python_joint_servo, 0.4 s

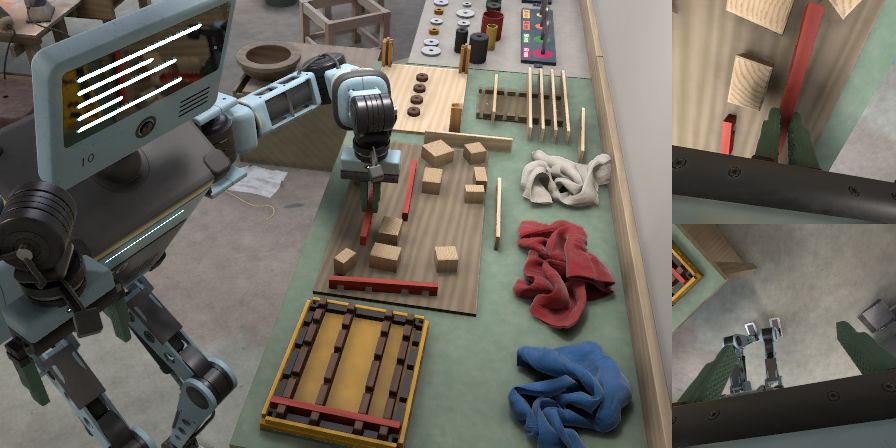R joints 22 136 43 106 139 -94 42, 413 -278 273, 0 0 -100, 0 -100 0, 110. L joints 128 88 -75 130 101 -103 -20, 368 404 74, 1 0 -100, -89 -46 -1, 10. Torso joints 260. Base. Camera 999 -547 930, -47 63 -62, 80 60 -1
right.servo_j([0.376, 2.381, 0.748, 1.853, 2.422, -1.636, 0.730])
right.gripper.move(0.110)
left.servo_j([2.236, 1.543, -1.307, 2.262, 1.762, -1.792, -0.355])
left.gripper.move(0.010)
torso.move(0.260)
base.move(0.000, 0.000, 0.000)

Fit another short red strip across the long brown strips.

right.servo_j([0.376, 2.382, 0.750, 1.851, 2.422, -1.638, 0.730])
left.servo_j([2.402, 1.257, -1.391, 2.186, 1.838, -1.829, 0.153])
left.gripper.move(0.000)
torso.move(0.259)
